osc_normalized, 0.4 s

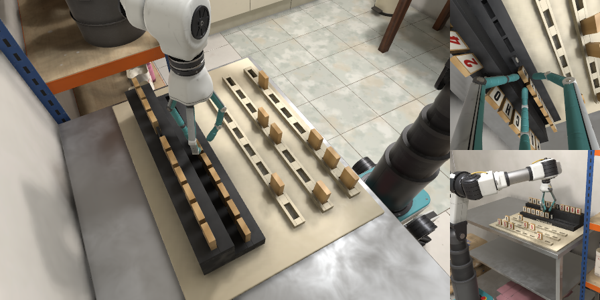R 637 -191 924, 4 3 -100, -52 86 1, 33, tips 0 -22 199, 22 13 199, -19 10 198. Base. Camera 749 209 1457, -23 -53 -81, -89 46 -5

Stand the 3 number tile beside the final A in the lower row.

[-0.422, 0.339, 0.040, -0.012, -0.014, -0.014, 0.62, 0.000, 0.000, 0.000, 0.000, 0.000, 0.000, 0.000, 0.000, 0.000, 0.000, 0.000, 0.000]
